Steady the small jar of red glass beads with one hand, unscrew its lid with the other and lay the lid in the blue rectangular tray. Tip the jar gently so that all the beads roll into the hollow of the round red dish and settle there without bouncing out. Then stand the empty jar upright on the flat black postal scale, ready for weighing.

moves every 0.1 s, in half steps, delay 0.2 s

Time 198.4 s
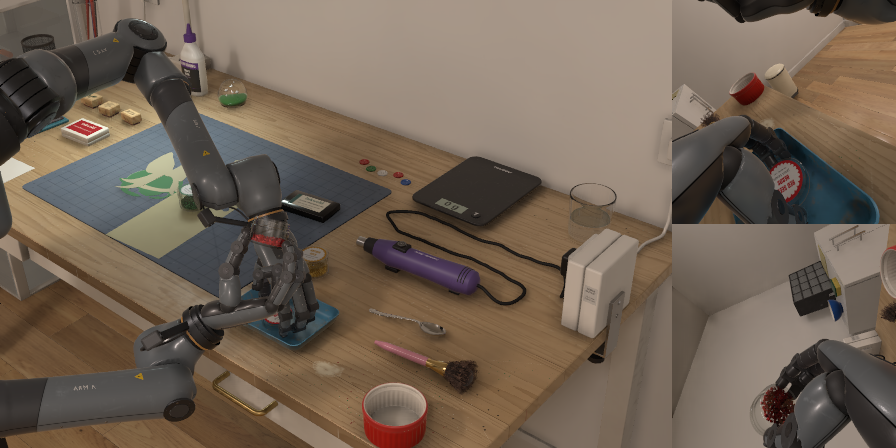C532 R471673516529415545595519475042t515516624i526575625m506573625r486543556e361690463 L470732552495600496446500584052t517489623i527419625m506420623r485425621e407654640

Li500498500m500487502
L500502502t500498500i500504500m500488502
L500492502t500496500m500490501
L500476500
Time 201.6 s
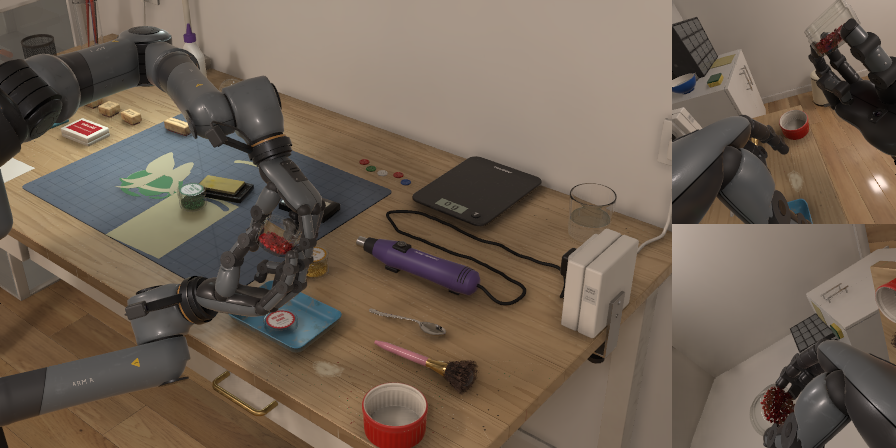C532 R476664500553415505575544450042t514516624i526575625m506573625r486543556e358696471 L475687534474590465409490541050t517499624i528409626m506456575r487460567e415654636

R508478469519526511500e523482523 L519416438477438533500t501477498i499522498m500500497r500500497
R505484480513516506500e518484513 L519418436477438531500t499503500i500498500m500500501r500500501
R501492492506508503500 L517418436477438533500m500500501r500500501
L515418436477438533500
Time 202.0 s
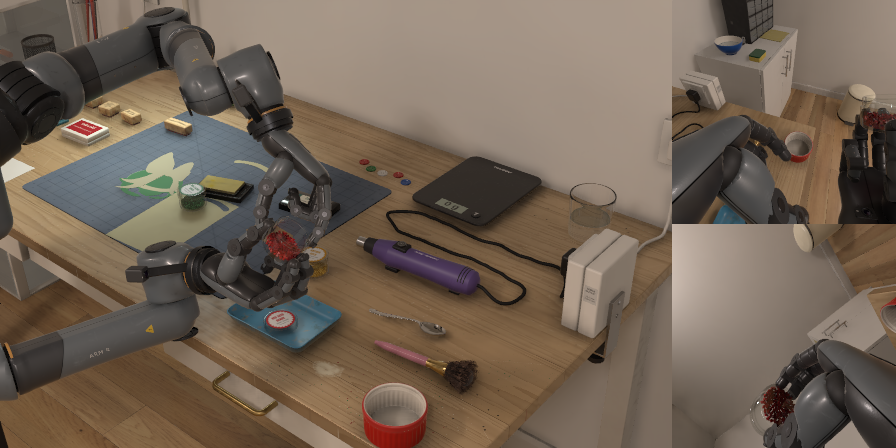C532 R478659492559421482559558444042t514516624i526575625m506573625r486543556e362693476 L480668519475576439405469500025t518482624i526426625m506456573r487460565e426640628

L515416437477438531500t500507499i501494499
L513426439480444529500
L508446447482454526500
L500472456488466516500
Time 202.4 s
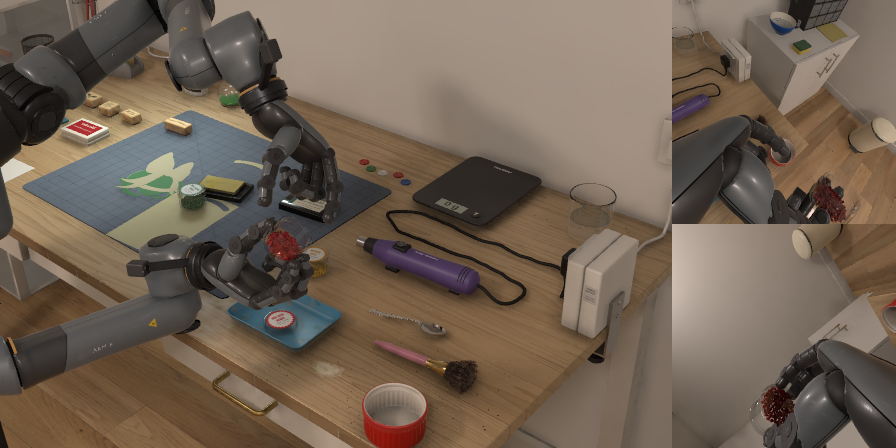C532 R478659492559422481559558444042t514516624i526575625m506573625r486543556e363693476 L484650504491559420423444468047t517497624i527411625m506456575r487460567e429616616

L492504469493482509500
R502500500 L487524478497494504500
L484532482
L484530484500500500500e505498491
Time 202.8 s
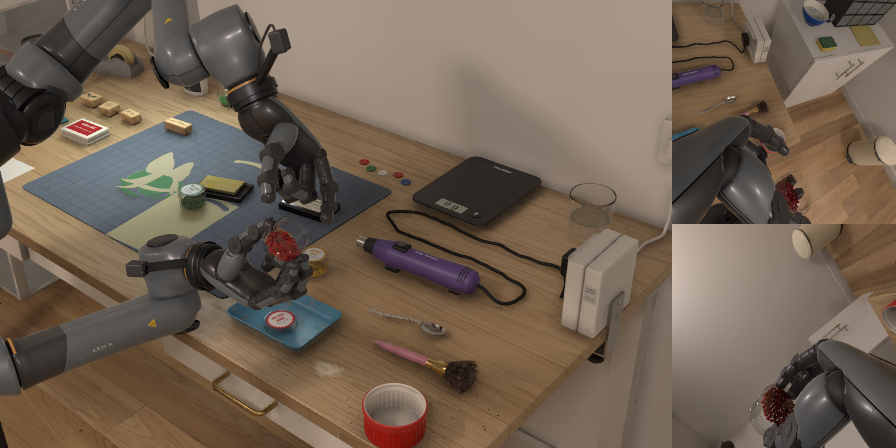C532 R478659492559422481559558444042t514516624i526575625m506573625r486543556e363693476 L483649496499554416435436460048t517497623i527410625m506456575r487460567e427606608

L486522488
L491514493
L496506497
hold
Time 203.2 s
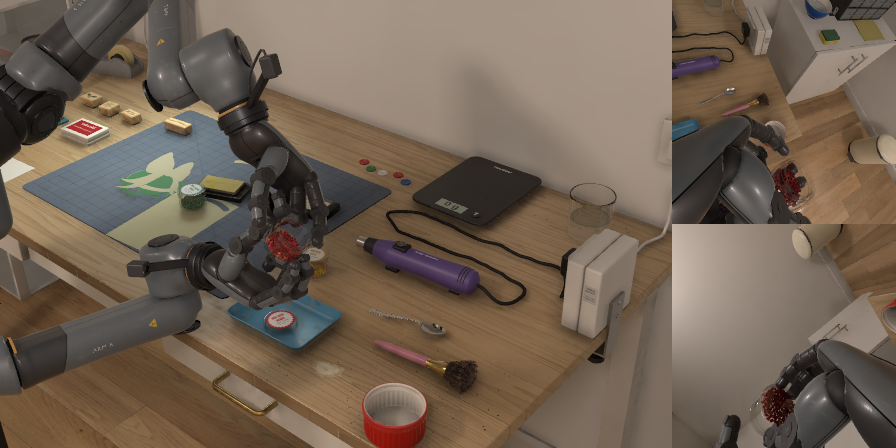C532 R478659492559422481559558444042t514516624i526575625m506573625r486543556e363693476 L480654493499554416435436460048t517497623i527410625m506456575r487460567e428605606

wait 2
Lt500495500i499505500
hold
Lt500495500i499505500
Lt500496500i500505500
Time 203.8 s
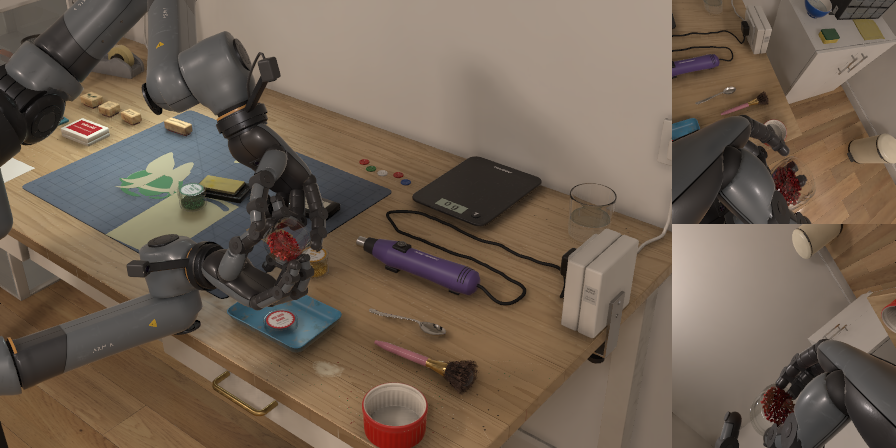C532 R478659492559422481559558444042t514516624i526575625m506573625r486543556e363693476 L480654493499554416435436460045t517496623i527412625m506456575r487460567e428605607

Lt500496500i500505500
Lt500496500i500505500
Lt500497500i500505500
Lt500497500i500505500
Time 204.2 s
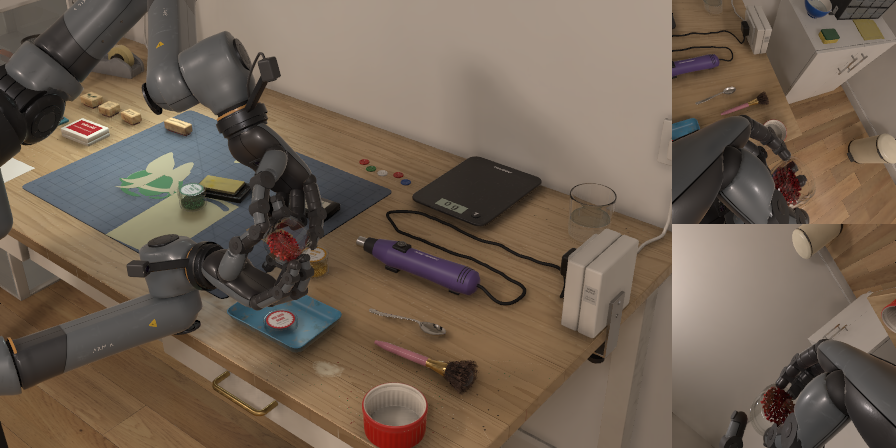C532 R478659492559422481559558444042t514516624i526575625m506573625r486543556e363693476 L480654493499554416435436460036t517490623i527419625m506456575r487460567e428605607

Li500505500
Lt500497500i500499500
Lt500496500i500499500
Lt500496500
Lt500496500
Lt500496500
Lt500496500
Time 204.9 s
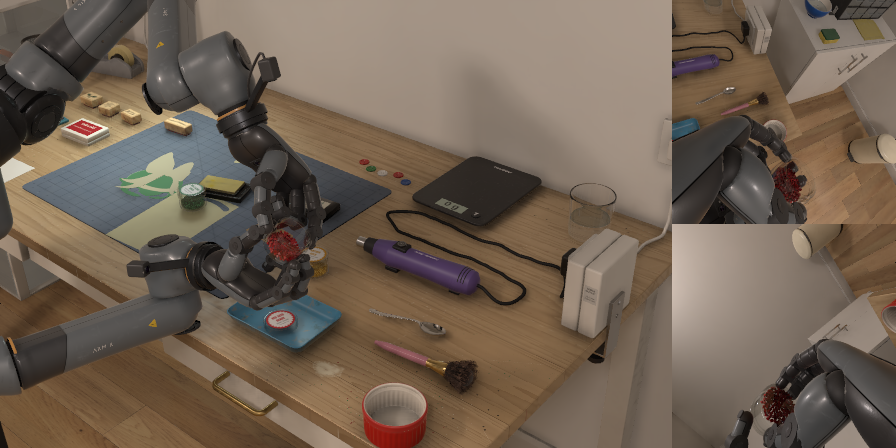C532 R478659492559422481559558444042t514516624i526575625m506573625r486543556e363693476 L480654493499554416435436460028t517483623i527420625m506456575r487460567e428605607

Lt500501500i500501500
Lt500492499i499511499m500500499r500500499
Lt501482496i498520496m500500497r500500497
Lt502474494i498526494
Lm500500497r500500497
Lt504474494i498526493m500500497r500500497
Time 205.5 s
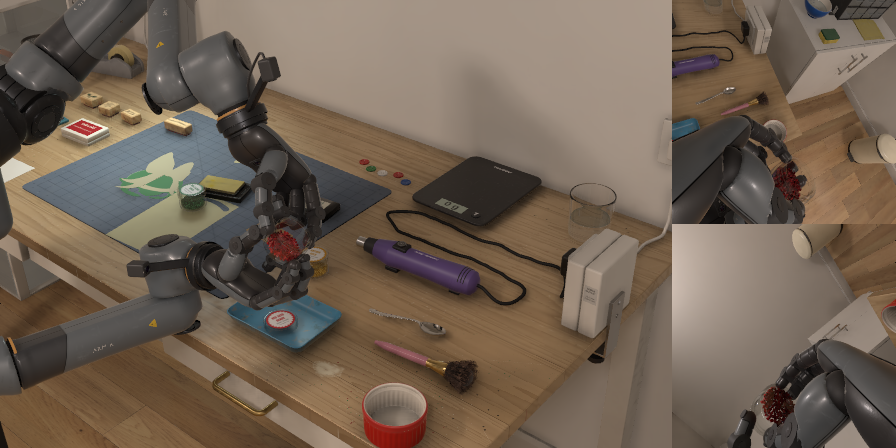C532 R478659492559422481559558444042t514516624i526575625m506573625r486543556e363693476 L480654493499554416435436460025t516481623i526423625m506456573r487460565e428605607

Lm500500497
Lm500500497r500500497
Lt504474493i498526493m500500497r500500497
hold
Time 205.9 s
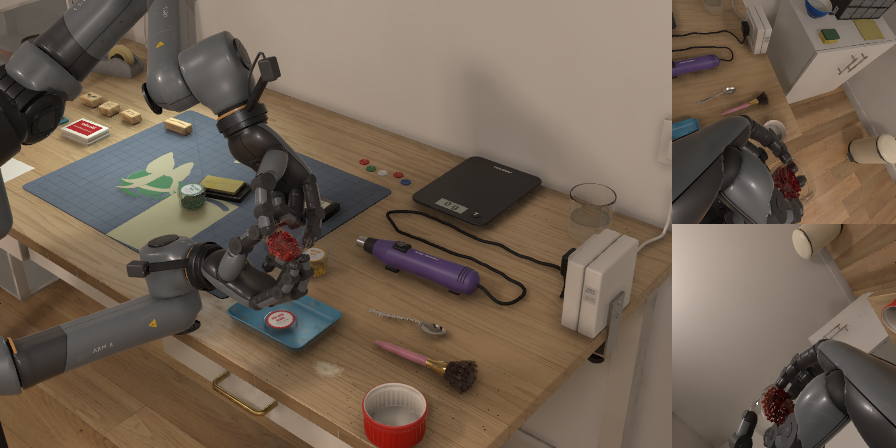C532 R478659492559422481559558444042t514516624i526575625m506573625r486543556e363693476 L480654493499554416435436460024t516480623i526423625m506456569r487460561e428605607

Rt507545485i498477494m500478492r500500501 Lm500500497r500499497
Rt504524495i499492498m500493497r500498504
Rt503498500i501509500m500511499r500496507
Rt502488500i501515500m500517500r500499507 Lm500499498r500499499
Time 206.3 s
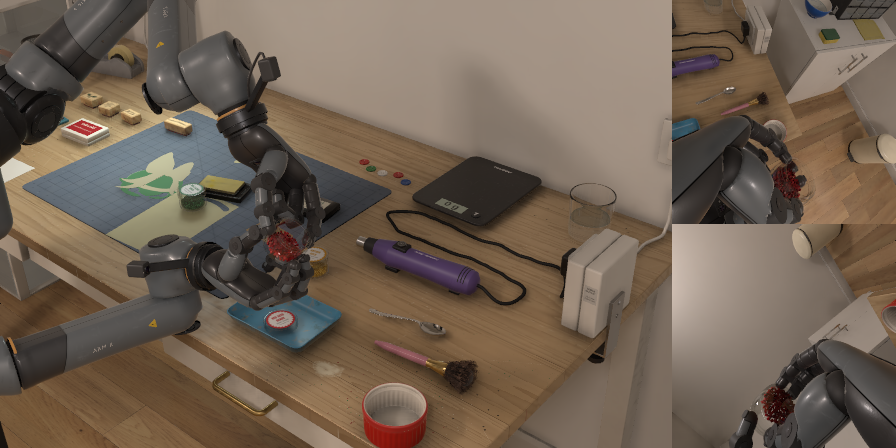C532 R478659492559422481559558444042t514516624i526575625m506573625r486543557e363693476 L480654493499554416435436460024t516480623i526423625m506456566r487459558e428605607

Rt502485499i501515499m500517499r500499506
Rt501486499i501510499m500510499r500500505
Rt500495500i500502500m500503500r500500503
Ri500499500m500499500 Lt507475494r500499500
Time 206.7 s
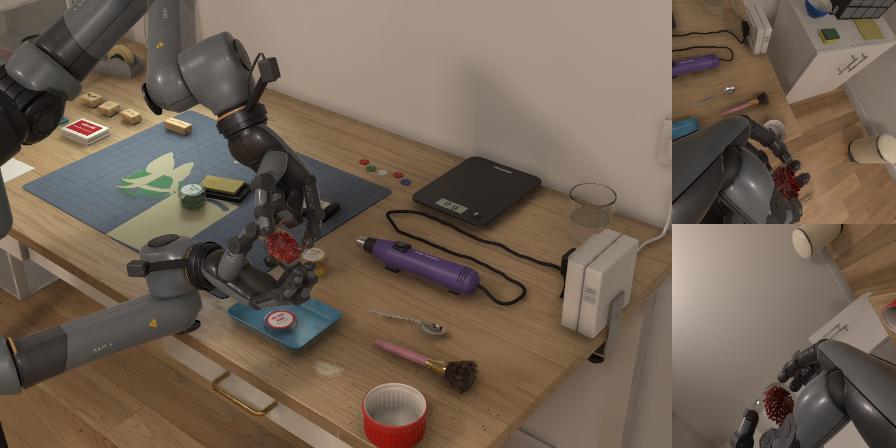C532 R478659492559422481559558444068t517505624i527590625m506590625r487540565e363693476 L480654493499554416435436460024t514480623i526423625m506455564r487458557e428605607

Rt500502500
hold
R498502500t500501500
R494504501e499500494
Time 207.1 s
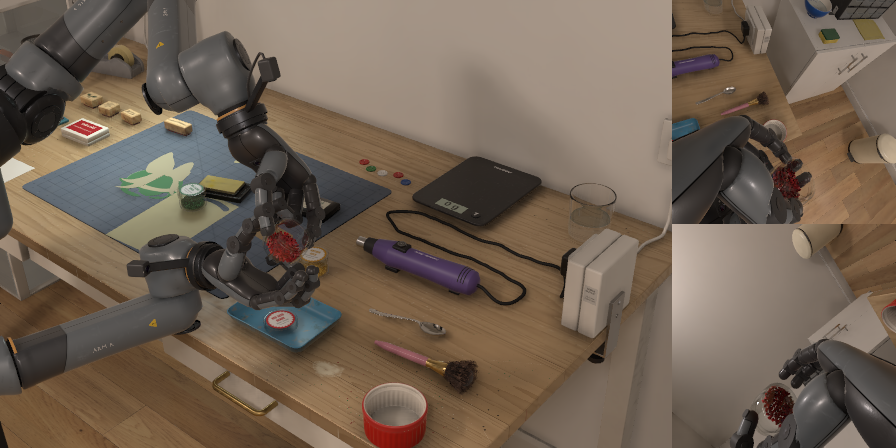C532 R478659492559422481559558444071t517503624i528590625m506590624r487540567e363693476 L480654493499554416435436460025t516480623i526423625m506455564r486457557e428605607

R494504501e501498492
Le489482492
Le482470487
Le480468487
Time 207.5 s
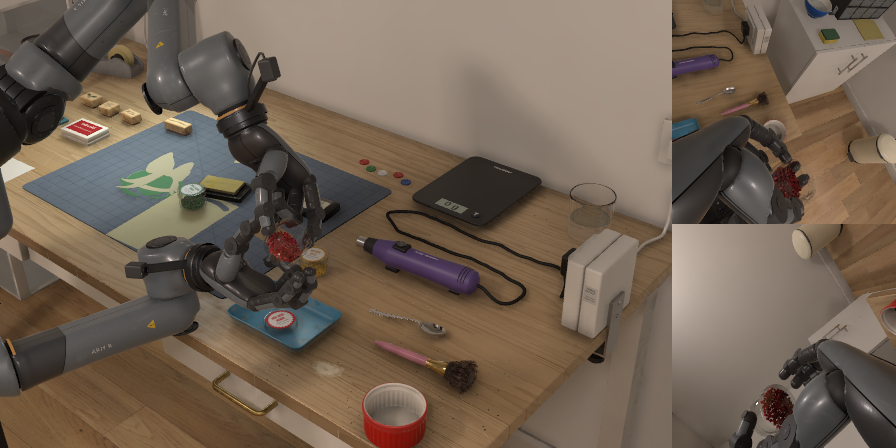C532 R477660492559422481559558444071t517503624i528590625m506590624r487540567e363693475 L480654493499554416435436460025t516480623i526423625m506455564r486457557e427604606

R498502502 Le480470487
R487514504e495504491 L503494505
R473528502e489506476 L507486509
R457532492e480508457 L510484518503504496500
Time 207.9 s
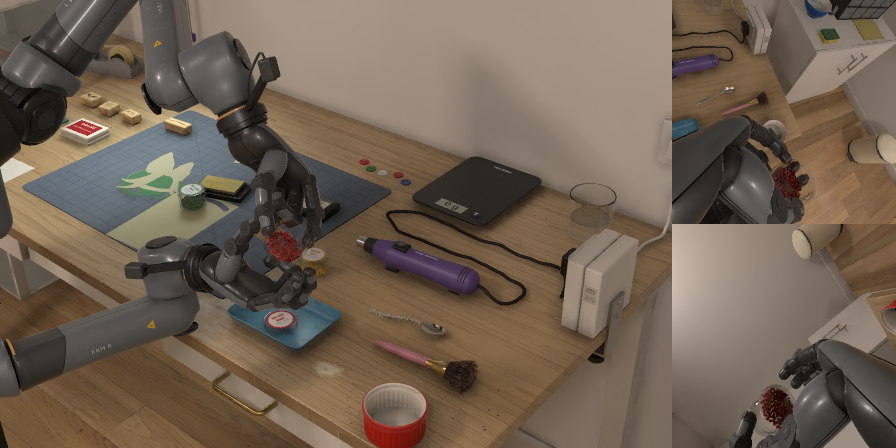C532 R477660492559422481559558444070t517503624i528590625m506590624r487540567e362693474 L480654493499554416435436460025t516480623i526423625m506455564r486457557e423598604

R440528479e470510439 L510486528505512493500
R425520459e452516426 L505498537508524487500
R413510441 L501512547510532483500
R410502435 L497522546513536482500
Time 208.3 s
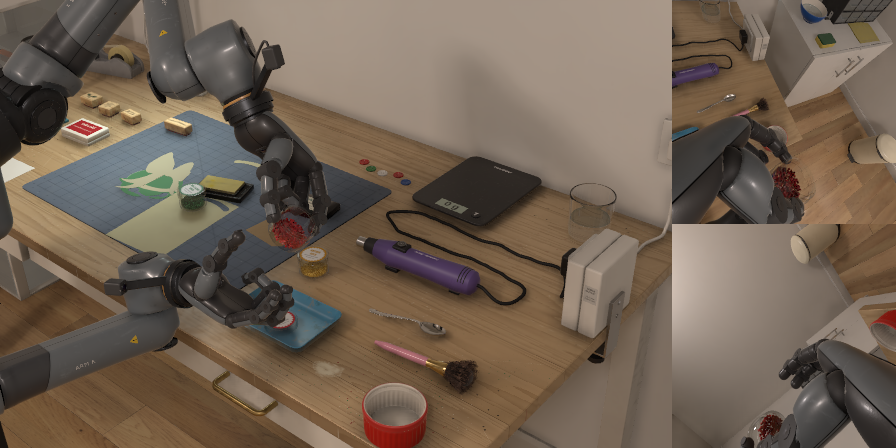C532 R466667489559422481559558444070t517503624i528590625m506590624r487540567e355696462 L482651498496556417430440463025t516480623i526423625m506455564r486457557e425606611

R412498435e411524443 L494526542513538480500e542666544
R413498433e407518446 L494528542515538478500e516638531
R409498430e405504442 L493528548515540478500e494602525
R418496438e416494450 L500530542515542478500
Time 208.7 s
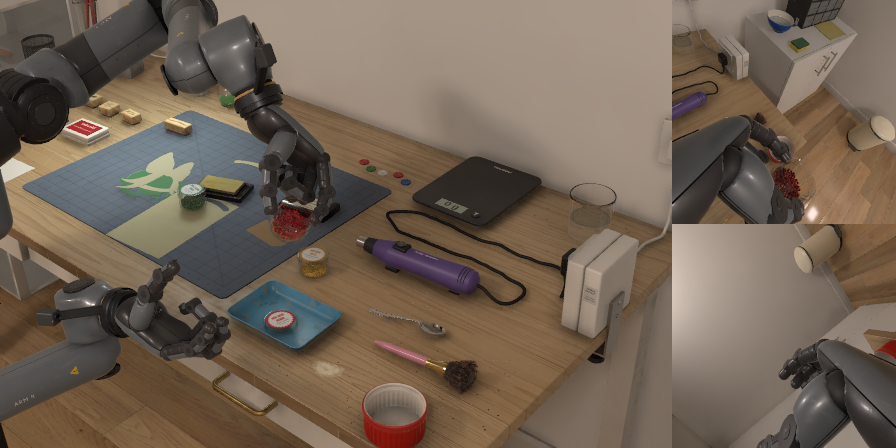C532 R447668475560422481558559444070t517503624i528590625m506590624r487540567e335700447 L481656509483565426414454480025t516480623i526423625m506455564r486457557e432638622

R438496453e434490464 L514538530518542476500
R465498473 L529546506520542477500
R488500488 L545556482519542478500e519460478
L557554472517540478500e534476462
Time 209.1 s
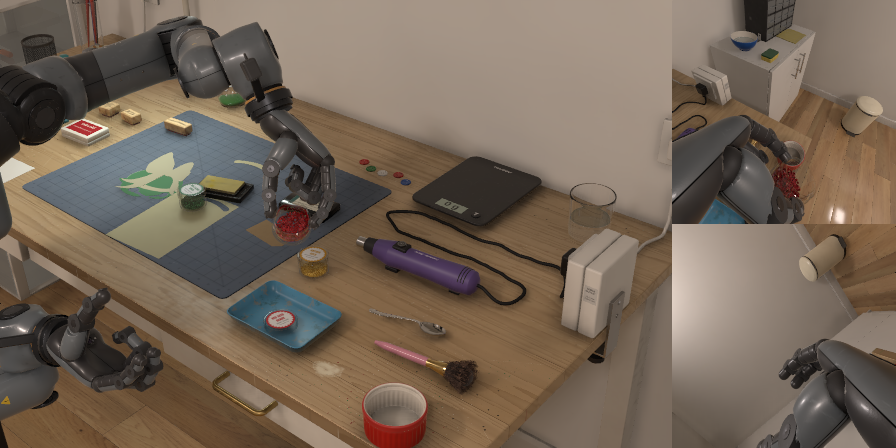C532 R431667464560422481558559444070t517503624i528590625m506590624r487540567e320699439 L482664517475577442404472504025t516480623i526423625m506455564r486457557e431645624

L559550470517538478500e545534452
L557552468517538478500e546568444
R500498502 L558558460518540476500
L563564456520544475500
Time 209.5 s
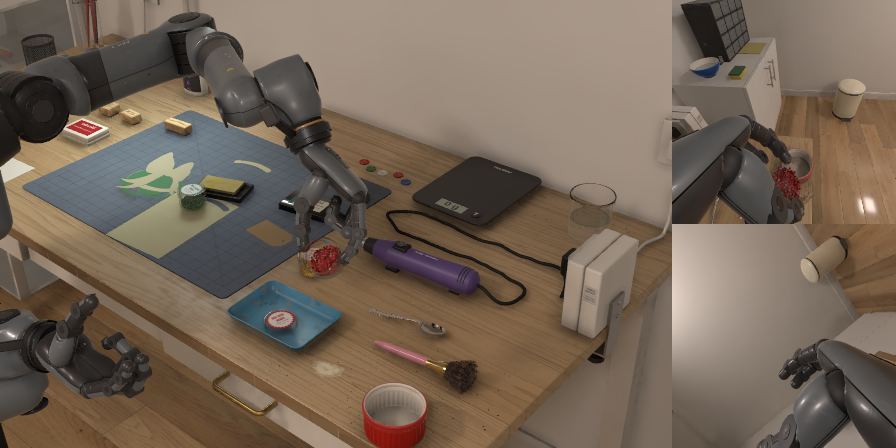C532 R430668463559422481559558444070t517503624i528590625m506590624r487540567e320699439 L494677511473589463406484531025t516480623i526423625m506455564r486457557e440649614

L563566454522546475500
L563566454520544475500
L556564462518540476500
L547564468515534478500
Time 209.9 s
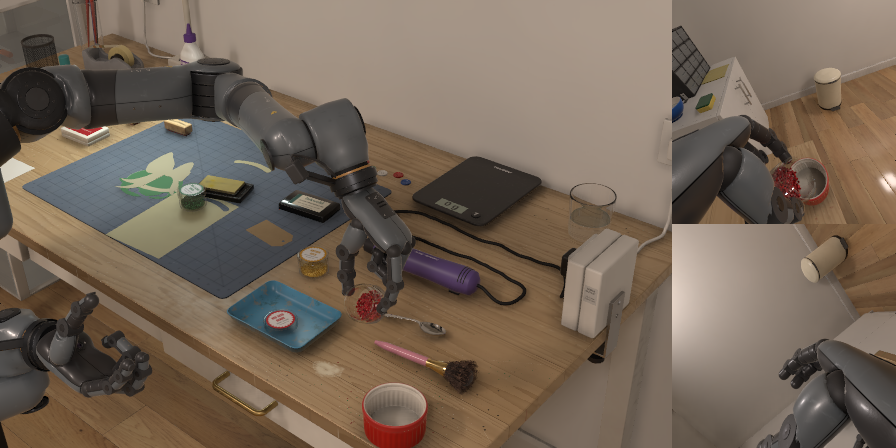C532 R430668463559422480559558444070t517503624i528590625m506590624r487540567e320699439 L508692503481597486420493560025t517480623i526423625m506455564r486457557e448660597

L534560477511526481500
L523556483508518487500
L516544490505512491500
L511530493503508494500
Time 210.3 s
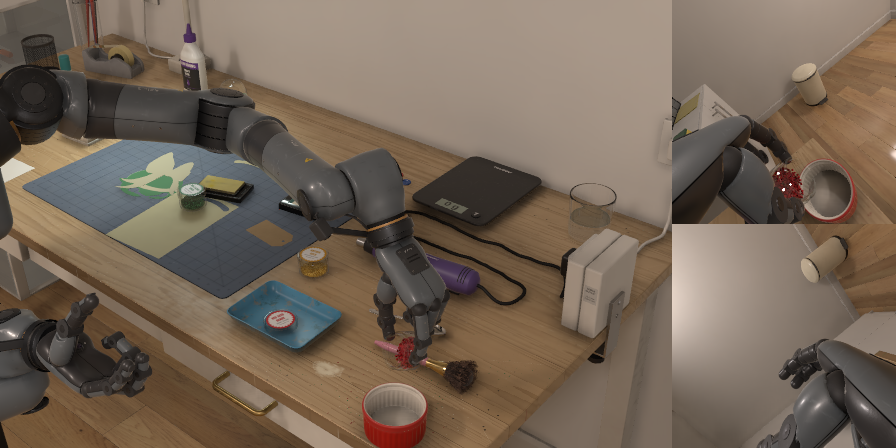C532 R430668463559422480559558444070t517503624i528590625m506590624r487540567e320699439 L517706497493600500436495577025t517480623i526423625m506455564r486457557e450665586

L505516497503504496500
hold
L500500500
hold
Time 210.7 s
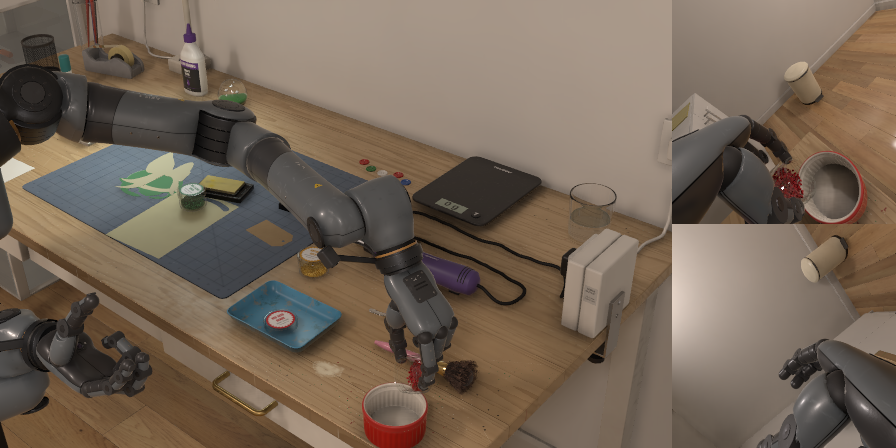C532 R430668463559422481559558444070t517503624i528590625m506590624r487540567e320699439 L520712496497600503440496580025t517480623i526423625m506455564r486457557e450666583

hold
hold
L498508498
L497516495500500498500
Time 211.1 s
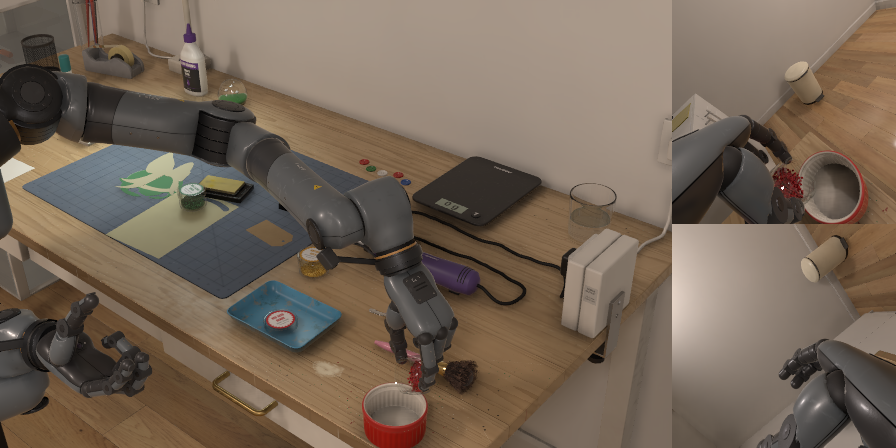C532 R430667463559422481559558444070t517503624i528590625m506590624r487540567e320699439 L520712496497600503440496580025t517480623i526423625m506455564r486457557e450666583

L493510495508500485500
L489500494516500472500
L487494494519500466500
L487494492519500468500
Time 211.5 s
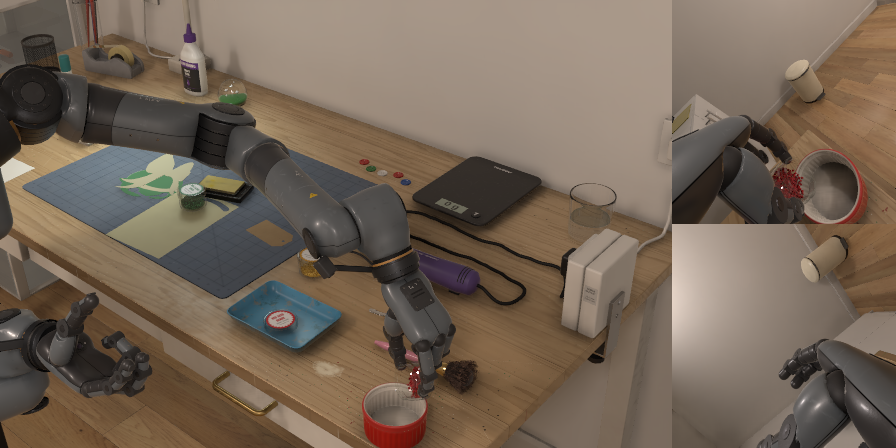C532 R430668463559422481559558444070t517503624i528590625m506590624r487540567e320699439 L519714495505600507440497580025t517480623i526423625m506455564r486457557e450668584

L487498492516500470500
L489500492516502472500
L491500495514500474500
L491498495514500476500
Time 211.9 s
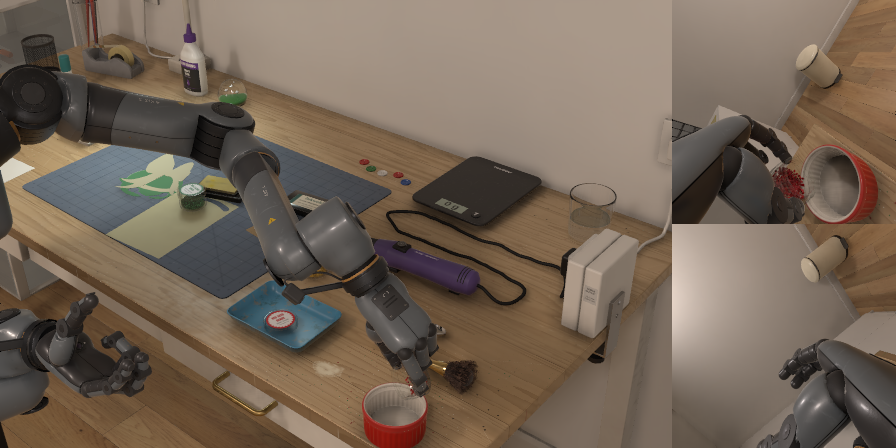C532 R430668463559422481559558444070t517503624i528590625m506590624r487540567e320699439 L517713494528594520439501580025t517480623i526423625m506455564r486457557e449669584

L490500497514500476500
L493500495514500476500e501502494
L492502497513500478500
L493500495513500478500
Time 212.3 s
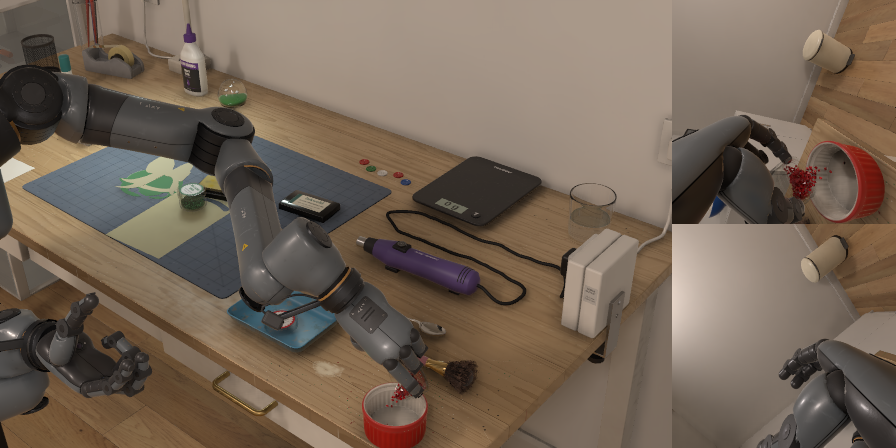C532 R430668463559422481559558444070t517503624i528590625m506590624r487540567e320699439 L516712493545584530440504580025t517480623i526423625m506455564r486457557e449670583

L491502495514500476500
L493504495514500476500
L494504497514500476500
L492504497514500476500
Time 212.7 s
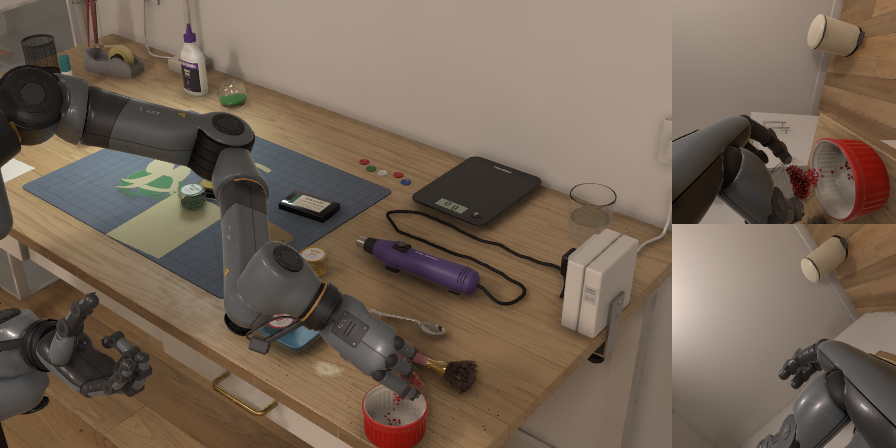C532 R430667463559422481559558444070t517503624i528590625m506590624r487540567e320699439 L514712492559571538441507580025t517480623i526423625m506455564r486457557e449673580

L492504497513500478500
L493506495513500478500
L494506497514500476500t505474493
L494506497514500476500
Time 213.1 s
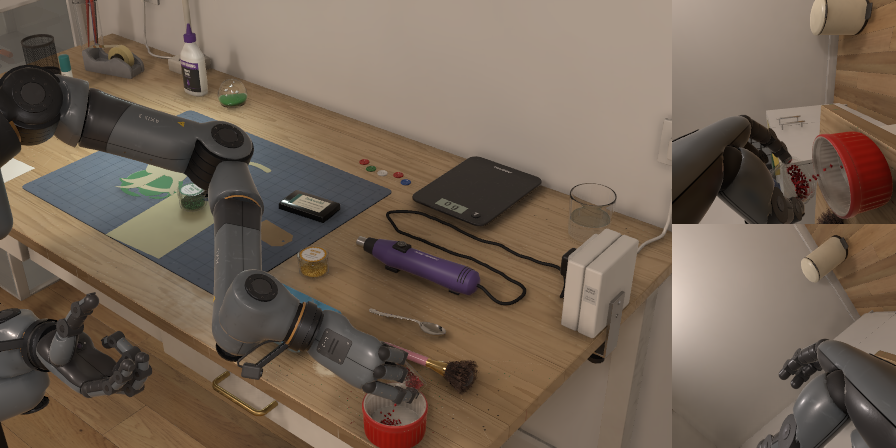C532 R430667463559422481559558444070t517503624i528590625m506590624r487540567e320699439 L513713492571555544442509581025t517480623i526423625m506455564r486457557e448675577

L494508497514500476500
L494508497513500478500
L494508497513500478500
L494504497514500476500
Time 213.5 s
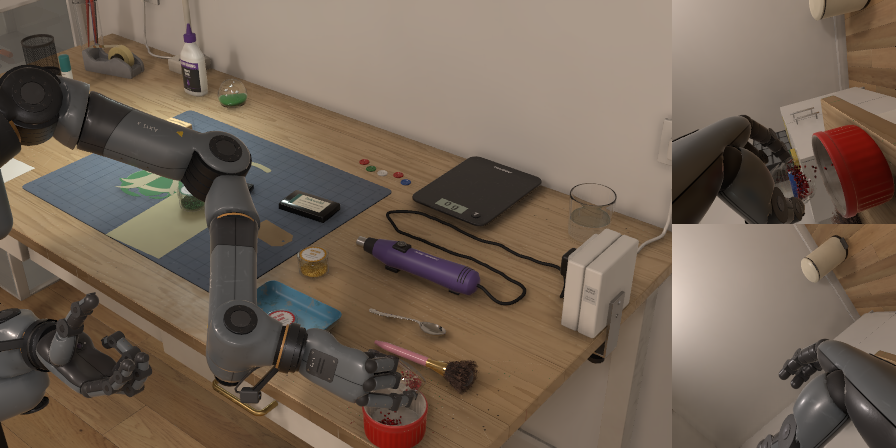C532 R430667463559422481559558444070t517503624i528590625m506590624r487540567e320699439 L512714491579536549444511582025t517480623i526423625m506455564r486457557e447678574

L494494497514500476500e500498484
L496480499514500476500
L498474500513500478500
L498476500511500481500
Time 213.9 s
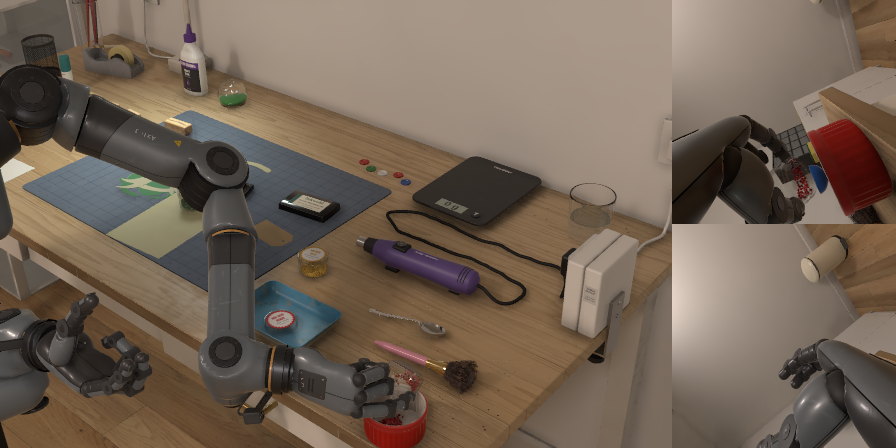C532 R430667463559422481559558444070t517503624i528590625m506590624r487540567e320699439 L512712491584516552446513583025t517480623i526423625m506455564r486457557e447678570

L500484498505500491500
L500494500
hold
hold
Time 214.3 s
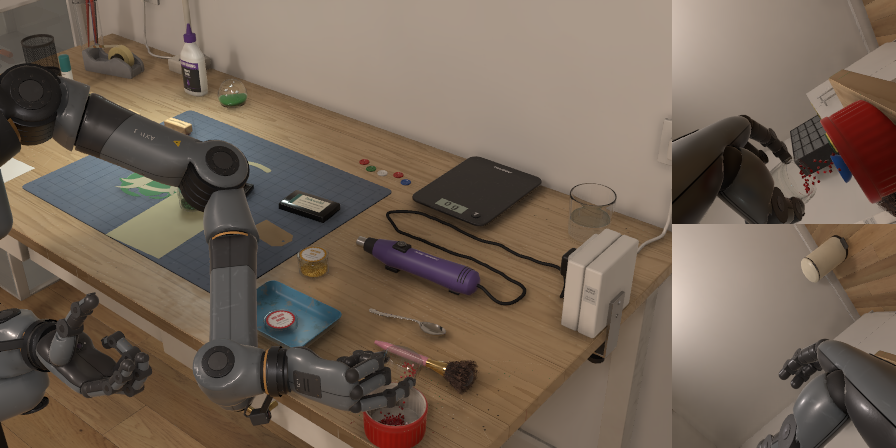C532 R430668463559422481559558444070t517503624i528590625m506590624r487540567e320699439 L511708491585504552448513584025t517480623i526423625m506455564r486457557e447678569

hold
hold
hold
hold
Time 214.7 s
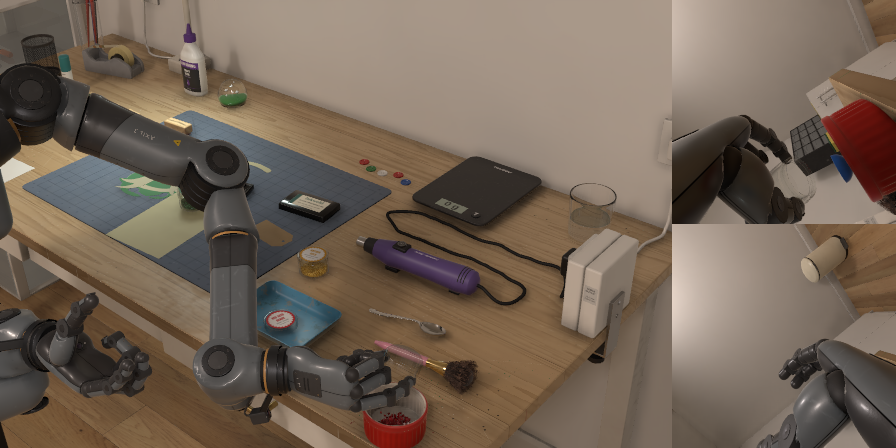C532 R430667463559422481559558444070t517503624i528590625m506590624r487540567e320699439 L511708491585504552448513584025t517480623i526423625m506455564r486457557e447678569

hold
L500488500498500502500t505476494i498524494
L502476500495500507500t504479495i498521495
L504470503489500521500t504482496i498519496
